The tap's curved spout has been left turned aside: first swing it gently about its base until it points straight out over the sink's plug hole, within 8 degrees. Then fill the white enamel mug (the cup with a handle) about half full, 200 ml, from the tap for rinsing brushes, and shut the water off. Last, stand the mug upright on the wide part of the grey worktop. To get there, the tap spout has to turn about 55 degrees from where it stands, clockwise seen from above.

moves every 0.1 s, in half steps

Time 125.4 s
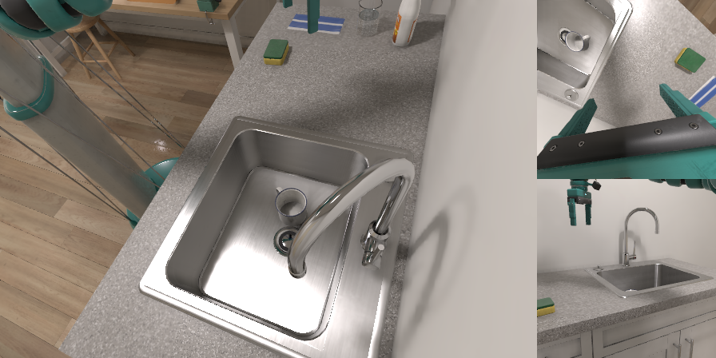C557 R506594412500600500460500592110e454537395

R497498501500500500460
R503500490504500498460
R513504475511502493460
R525508454519504488460
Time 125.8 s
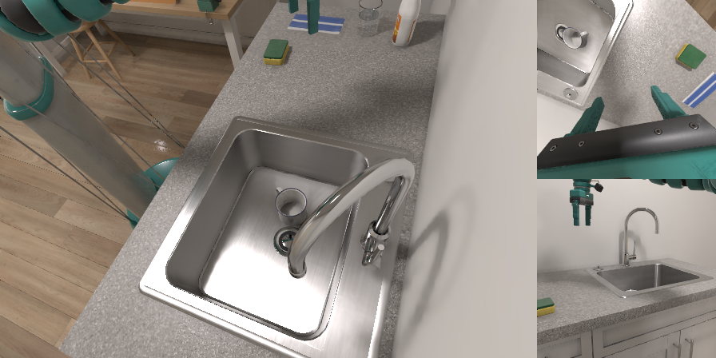C557 R508595409503600506460496592072e454538392

R534514439525506485478
R538514425529506482500
R536514416530508481500
R526510406528510480500
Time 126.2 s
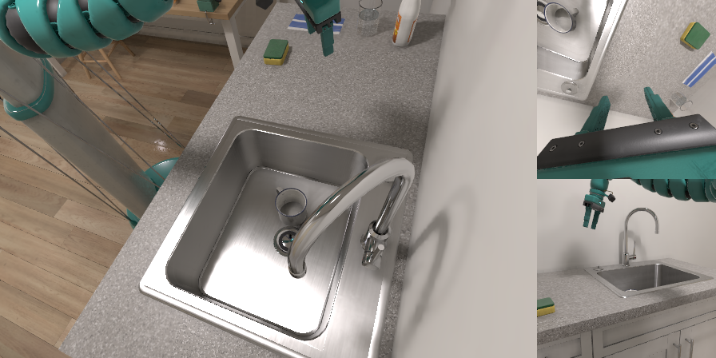C557 R516599392516595526464481591060e453547375

R511508402525510478500
R498504401520510477500
R486502399517510480500
R478500401513510482500e432486411
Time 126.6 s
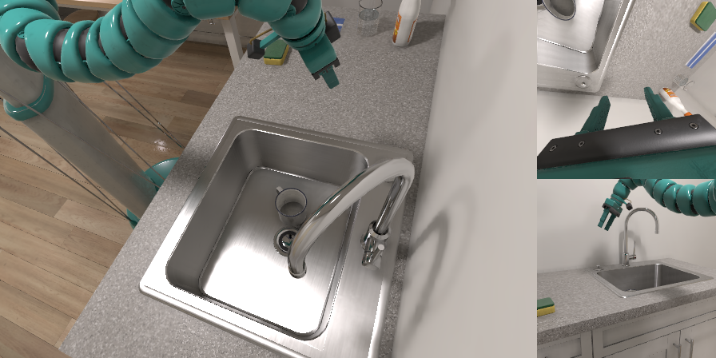C557 R516599371532587537467474591060e445560359

R471500399509512485500e425472411
R458500391506514485500e421482418
R457494396505514484500e430508433
R455496404501512487500e439520445
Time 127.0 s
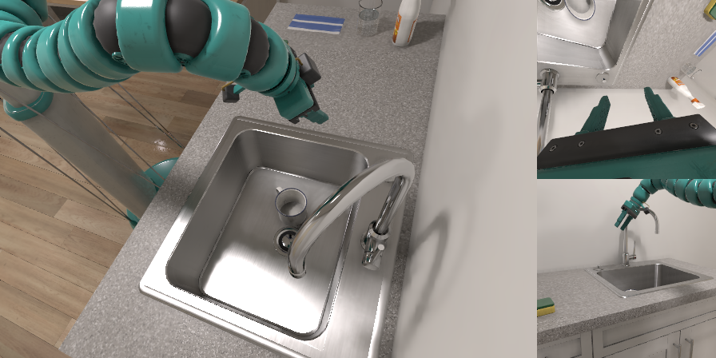C557 R509599349544582537472473592060e430556344

R454498405500512488500
R451498406497514489500
R447498408497514489500
R443496408496514491500e445520463
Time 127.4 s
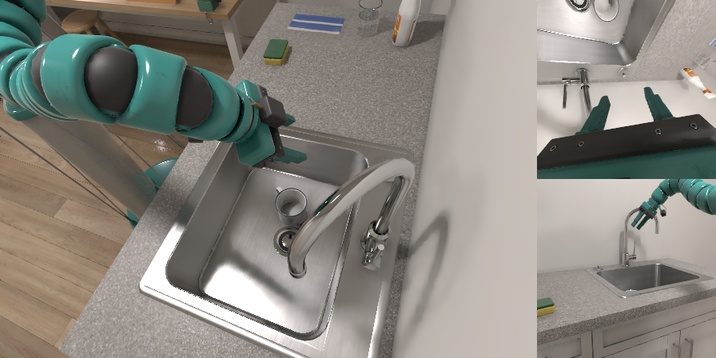C557 R498599329554578531480476595060e418563335

R442498410493514491500
R442496410492514490500
R445496409490516489500
R447496406490518489500e454522475
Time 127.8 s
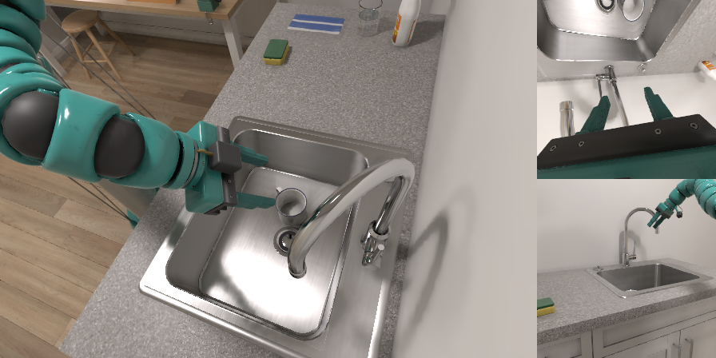C557 R486599309562576520489483598060e407568330

R452496404488520488500
R463494401484520488500
R478494403480520486500
R491496418484518488500
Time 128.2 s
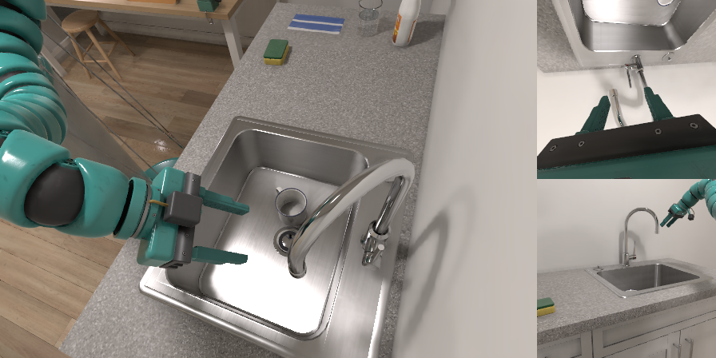C557 R479598287571571502502495600060e400572326

R498496441486514492500
R499496467491510495500
hold
hold
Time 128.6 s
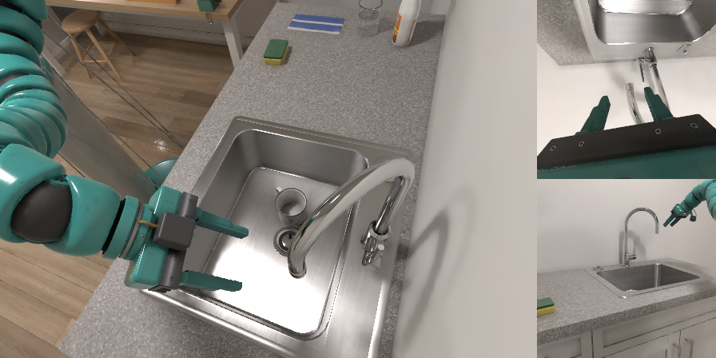C557 R479597281573568494508500600060e399573324

R502498504
hold
hold
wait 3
R499496506
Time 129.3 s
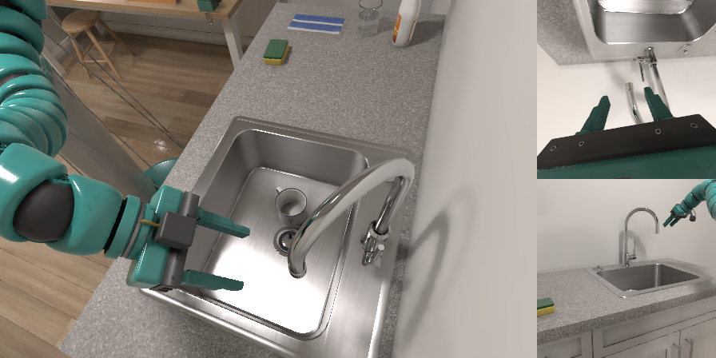C557 R479597281573568494508500600060e399573325

hold
hold
hold
R516504500500500500490e513500494
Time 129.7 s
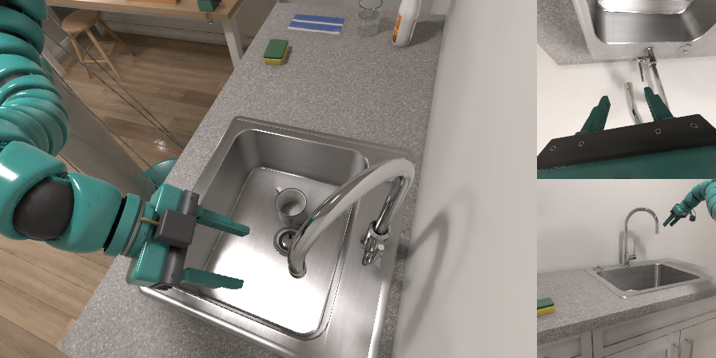C557 R480597281573568494508500600060e399574325

R535510500e527500490
R550514497
R555514498
R555512498
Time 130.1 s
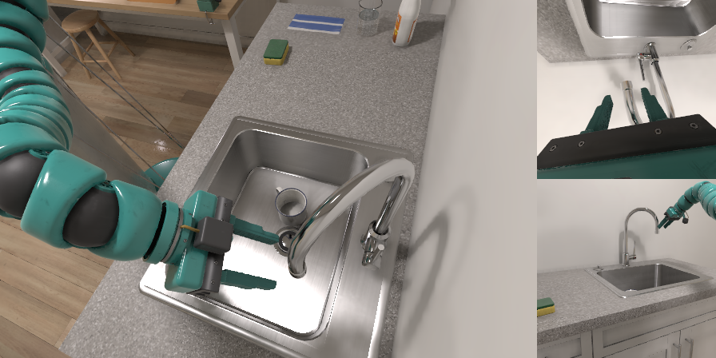C557 R491601280573568495508499600050e405571323

R554514499497500501500
R546508497
R533506499
R518500501
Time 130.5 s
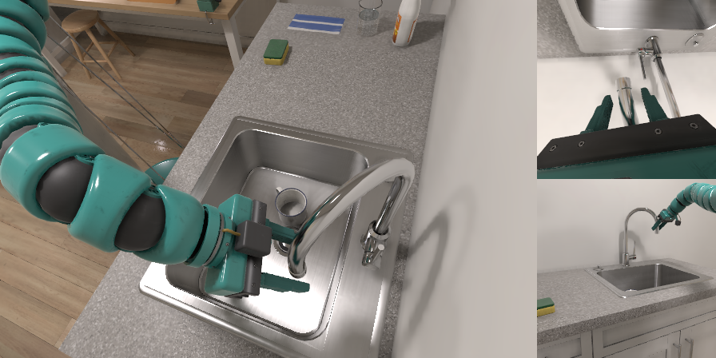C557 R500603280573569495507500600050e412565321

R502498501
hold
hold
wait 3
R498500503
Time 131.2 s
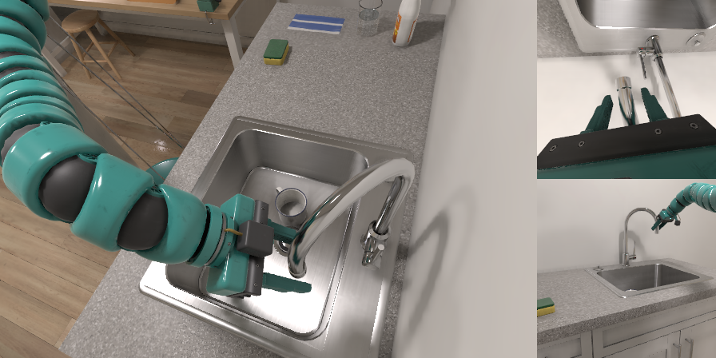C557 R500603279573568494508500600050e413565322

hold
hold
hold
R497498501500500500470
hold
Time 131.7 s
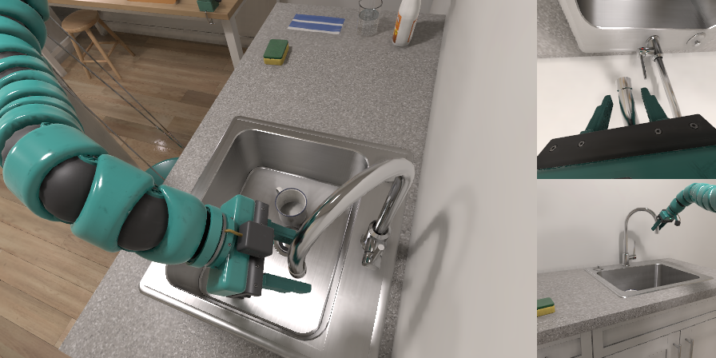C557 R500604279573569494508500600050e413565321

R498498503
hold
hold
hold
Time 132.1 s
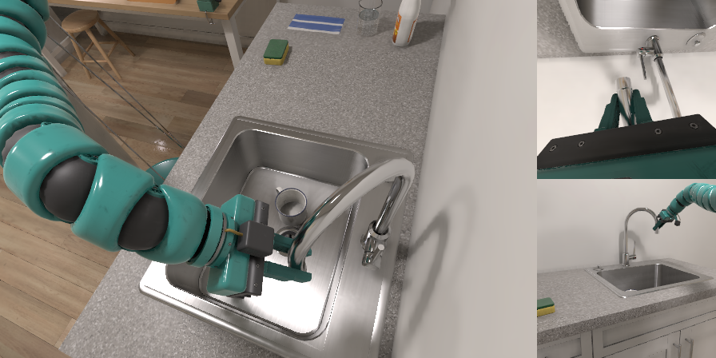C557 R500604280573569494508500600023e413565322

hold
hold
R491500511500504500496
R482500527500508500500e482520522
R477500540500512500500e477526540
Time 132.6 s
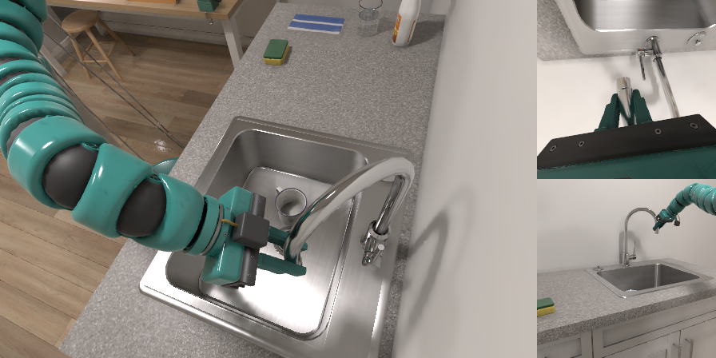C557 R498603283572568490513501599023e411568324

R473500549500514500500e477526551
R478498550500514500500e487526553
R485498540500510500500e500522544
R497490533500506500500e518526543
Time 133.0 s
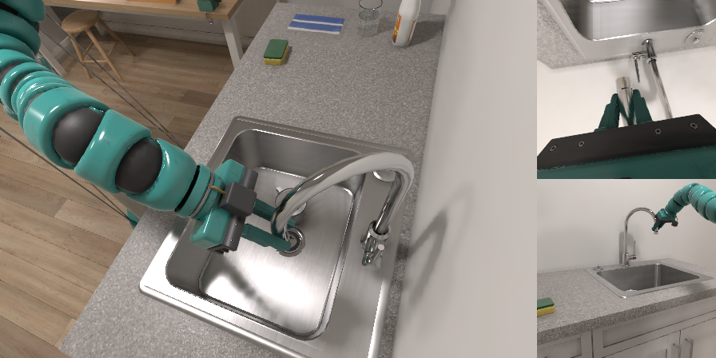C557 R495603291572568483523500597023e407574336

R501488531498504499500e546540548
R498492534498506499500e561548566
R495498544500510500500e565540578
R495500548500514500500e564528580
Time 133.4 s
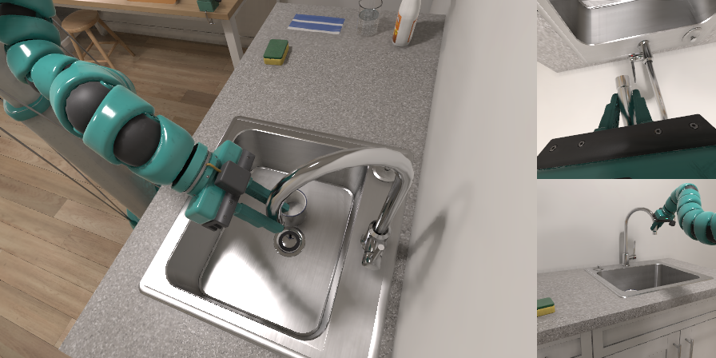C557 R492602298570567478530500595023e418582352

R500502551499514502500e563522579
R503502553501514503500e557522576
R507504555501514503500e551522575
R510504557500516500500
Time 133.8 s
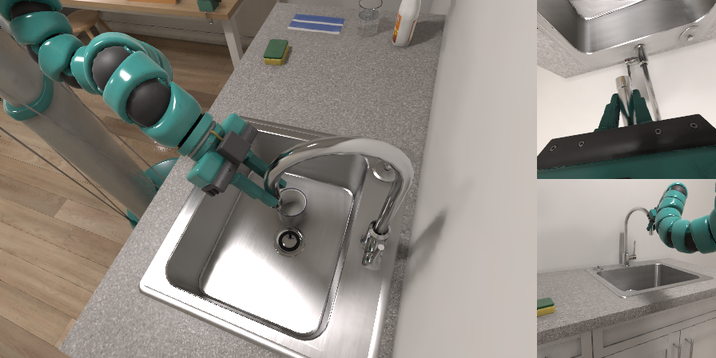C557 R491602309567568469542500591023e431586371

R514504559500516500500
R517504557501516503500
R517502550501512503500
R516502540500510500500
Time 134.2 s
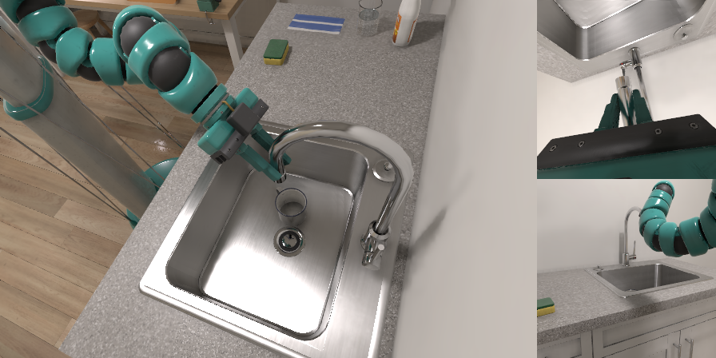C557 R494603319563568462552500586023e438588387

R512502523500506500500
hold
Re503516483
hold
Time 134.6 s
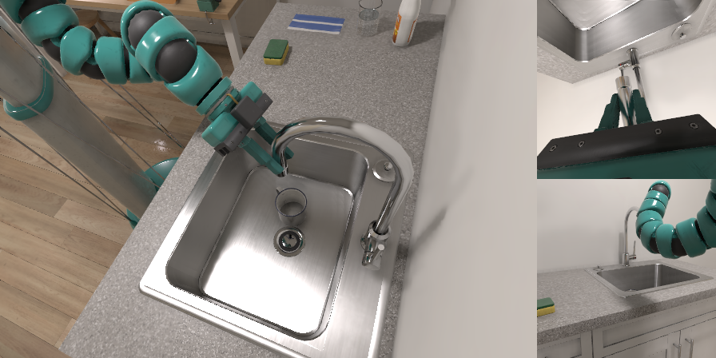C557 R494603321562568461553500585023e439589390

R506502501
hold
R499498502
hold
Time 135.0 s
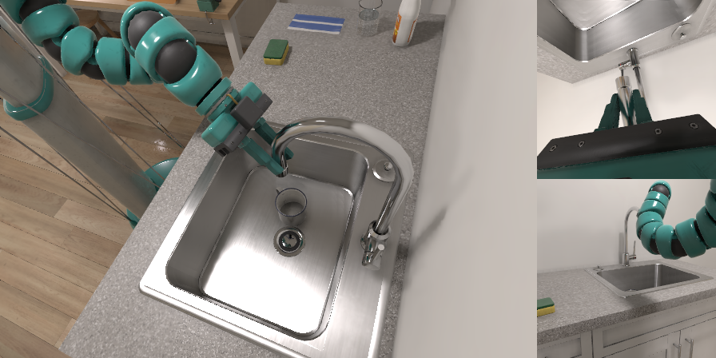C557 R494603321562568461553500585023e439590390

hold
hold
R497498501
hold
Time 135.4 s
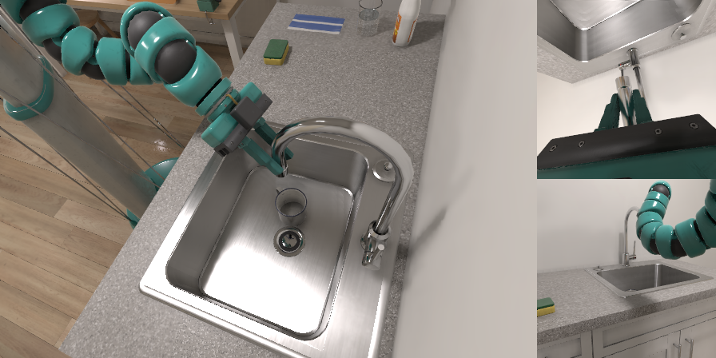C557 R494603321562568461553500585023e439590390

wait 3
R499498502500500500540
R502500504500500500540
R504502505500500500540
R502498504500500500540
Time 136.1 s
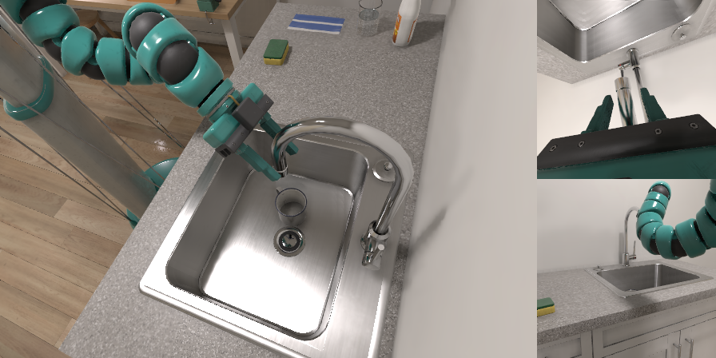C557 R495603321562568461553500585059e439590390

R499496502500500500540
R497496501500500500540
R497498501500500500532
hold
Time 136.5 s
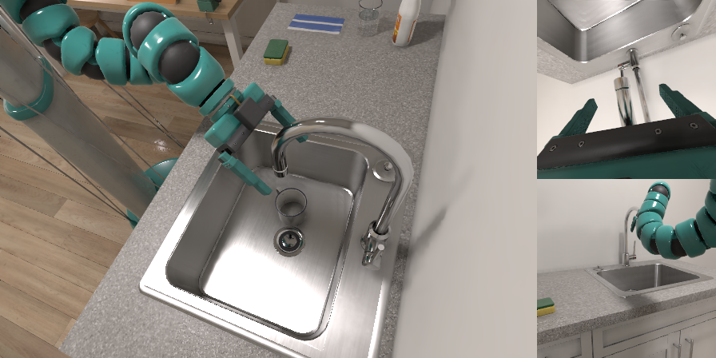C557 R495603321562568461553500585110e439590390

hold
R496496502
hold
R495498504
R484502511
R466508522
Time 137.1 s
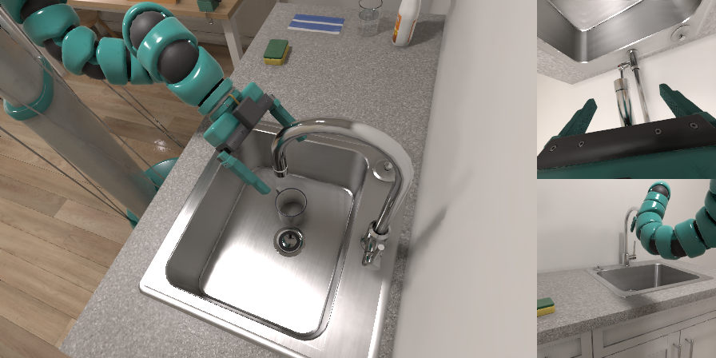C557 R494604323562568461553500585110e439590391

R457526530
R458556536501498503500e481538544
R476584537501496505500e482540545
R498600531502494508500e484544535
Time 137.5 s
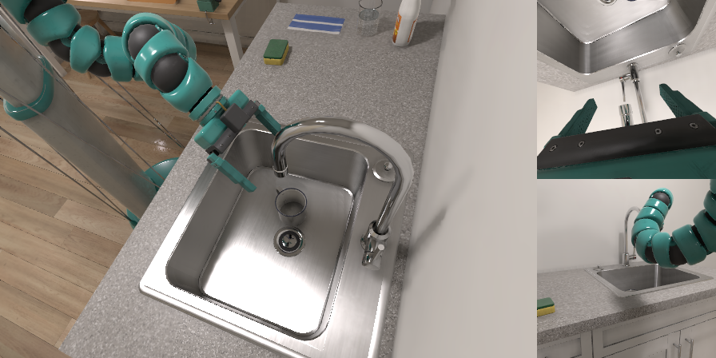C557 R487614329562569462552500586110e436597400

R509608528503492511500
R512608526504490509500
R511610528504490509500
R509610531504490509500
